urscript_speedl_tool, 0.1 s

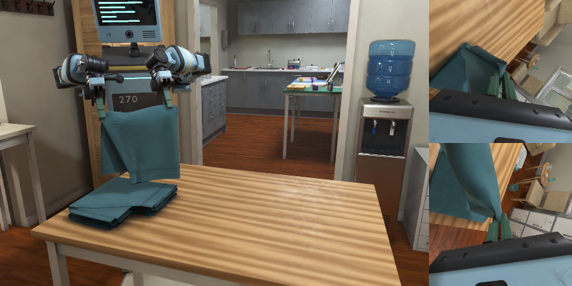R -386 223 1123, 26 78 -57, 31 -63 -71, 5. L -171 211 1227, 27 77 -57, 31 -63 -71, 8. Base. Camera 551, 0 28 96, 100 1 0

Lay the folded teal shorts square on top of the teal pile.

speedl(in_tool([0.000, 0.000, 0.000, 0.00, 0.00, 0.00]), a=5) # right
rq_move(255) # right
speedl(in_tool([0.000, 0.000, 0.000, 0.00, 0.00, 0.00]), a=5) # left
rq_move(237) # left
set_base([-0.017, -0.063, 0.07])
